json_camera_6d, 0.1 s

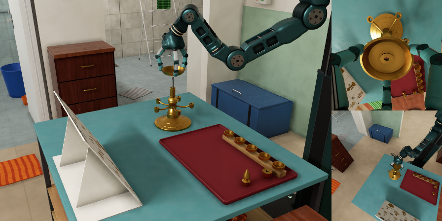R 32 -176 1440, 1 91 41, 93 14 -33, 92, tips 0 -55 152, 47 27 152, -46 27 152. Base. Camera 677, -1 -92 -40
{"arm": {"position": [0.032, -0.176, 1.440], "rotation": [0.360, -0.383, 0.851, 0.933, 0.138, -0.333], "gripper": 0.092, "thumb": [0.000, -0.055, 0.152], "index": [0.047, 0.027, 0.152], "middle": [-0.046, 0.027, 0.152]}, "base": [0.000, 0.000, 0.000]}

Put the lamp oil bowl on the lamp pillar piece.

{"arm": {"position": [0.030, -0.177, 1.448], "rotation": [0.360, -0.384, 0.850, 0.933, 0.140, -0.332], "gripper": 0.077, "thumb": [0.000, -0.045, 0.151], "index": [0.032, 0.019, 0.150], "middle": [-0.029, 0.017, 0.150]}, "base": [0.000, 0.000, 0.000]}
